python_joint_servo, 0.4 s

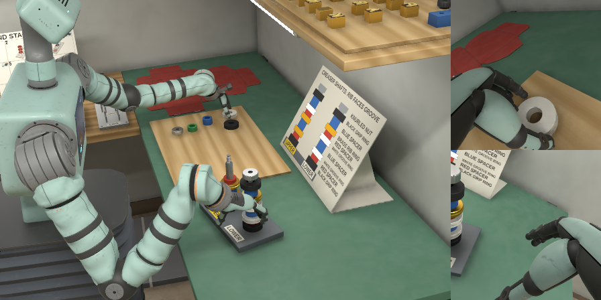R joints 21 13 11 129 78 -131 69, 440 -220 967, 0 34 -94, 100 0 0, 81, tips 13 -10 103, 18 89 104, 3 90 105. L joints 29 47 5 54 32 -64 93, 538 650 828, 37 -6 -93, -18 -98 0, 40, tips 13 -4 105, 13 -76 106, 5 -37 62. Torso joints 271. Base. Camera 293 -1304 1765, 10 87 -49, 99 -15 -6
right.servo_j([0.360, 0.227, 0.194, 2.251, 1.354, -2.291, 1.196])
right.gripper.move(0.081)
right.move_thumb(0.013, -0.010, 0.103)
right.move_index(0.018, 0.089, 0.104)
right.move_middle(0.003, 0.090, 0.105)
left.servo_j([0.500, 0.819, 0.094, 0.936, 0.553, -1.119, 1.616])
left.gripper.move(0.040)
left.move_thumb(0.013, -0.004, 0.105)
left.move_index(0.013, -0.076, 0.106)
left.move_middle(0.005, -0.037, 0.062)
torso.move(0.271)
base.move(0.000, 0.000, 0.000)

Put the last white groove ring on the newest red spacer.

left.servo_j([0.503, 0.817, 0.091, 0.924, 0.547, -1.107, 1.613])
left.gripper.move(0.033)
left.move_thumb(0.013, -0.009, 0.105)
left.move_index(0.013, -0.071, 0.106)
left.move_middle(0.005, -0.037, 0.061)
